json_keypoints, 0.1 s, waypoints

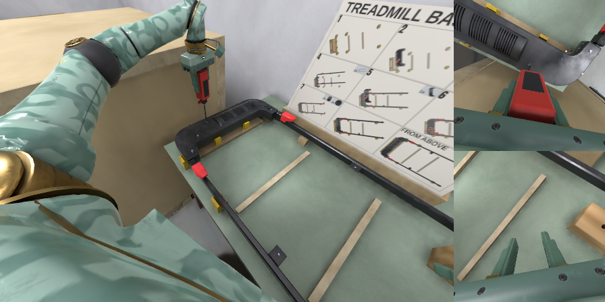R 405 -354 153, 43 24 -87, 51 -86 1, 40. L 576 425 262, 1 1 -100, -99 11 -1, 42. Base. Head 32 50. Camera 146 41 551, 54 34 -77, 53 -85 0
{"right": {"points": [353.1, -383.5, 257.3, 389.6, -328.1, 152.9, 420.0, -380.0, 153.3]}, "left": {"points": [575.1, 424.0, 382.1, 544.9, 428.8, 262.0, 606.8, 421.9, 262.3]}, "base": [0.0, 0.0, 0.000], "head": [0.560, 0.873]}

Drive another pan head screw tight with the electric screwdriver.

{"right": {"points": [352.8, -383.3, 257.5, 389.3, -327.9, 153.1, 419.7, -379.8, 153.5]}, "left": {"points": [575.3, 422.6, 367.8, 550.4, 426.8, 247.6, 601.8, 421.0, 247.9]}, "base": [-0.1, 0.0, 0.001], "head": [0.544, 0.880]}
